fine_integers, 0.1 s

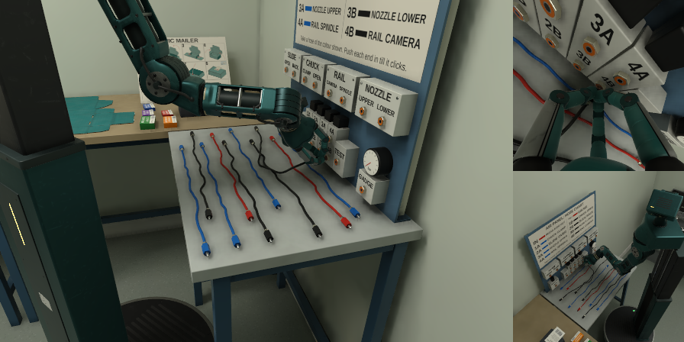R 436 -361 64, 60 -37 -70, -43 -90 11, 0, tips 0 -11 151, -1 0 147, -10 6 152. Base. Camera -360 -697 444, 73 50 -46, 57 -82 2
43558,-36063,6366,26225,-5296,10455,0,0,-1079,15092,-64,-37,14669,-1012,584,15188,0,0,0

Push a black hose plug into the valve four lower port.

44290,-36638,6482,26132,-5265,10532,3799,0,1921,12892,-2757,-1633,11777,2688,-1516,11589,4,0,1
